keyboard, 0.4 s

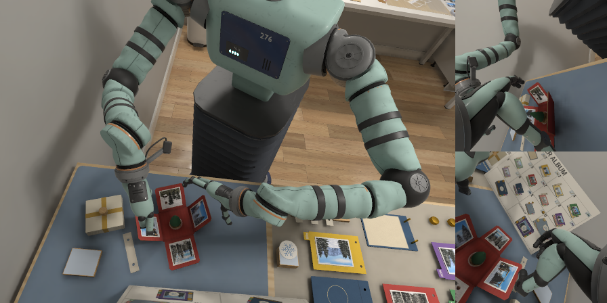R -102 611 250, 0 100 0, 27 0 -96, 33, tips 13 8 92, 13 71 93, 5 36 62. L 30 642 304, -32 95 -4, 77 23 -60, 81, tips 13 31 89, 17 -110 90, 3 -111 91. Base. Camera 1528, 10 80 59, 99 -13 0

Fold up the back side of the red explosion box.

L> d6 r3 w2 i3 q17 l7
